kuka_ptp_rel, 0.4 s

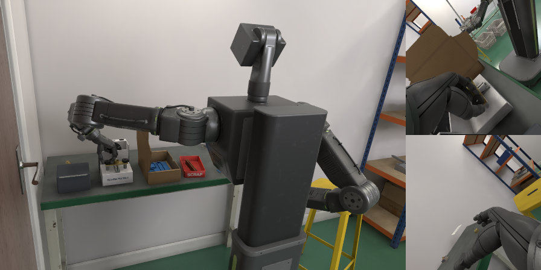R joints -56 16 -7 128 63 43 35, 290 -261 89, 96 28 5, 28 -96 4, 81, tips 13 -10 103, 18 89 104, 3 90 105, -11 90 102, -24 88 86. L joints 97 62 -123 67 143 -75 -108, 486 399 99, -1 0 -100, 11 99 0, 19, tips 16 -23 105, 21 -57 106, 4 -52 104, -8 -36 47, -18 -35 43. Torso joints 719. Base. Camera -691 529 653, 85 -40 -34, -40 -91 8

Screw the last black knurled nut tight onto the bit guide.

R: PTP_REL {A1 0.22, A2 -0.12, A3 0.09, A4 -0.03, A5 0.23, A6 -0.30, A7 -0.25}
L: PTP_REL {A1 6.70, A2 14.65, A3 -0.72, A4 22.34, A5 -23.65, A6 27.68, A7 54.37}
L: GRIP(26.4)
L: SET_thumb({thumb_x 0.5, thumb_y 3.7, thumb_z -0.8})
L: SET_index({index_x 0.2, index_y -3.3, index_z -0.7})
L: SET_middle({middle_x -0.2, middle_y -4.0, middle_z -0.5})
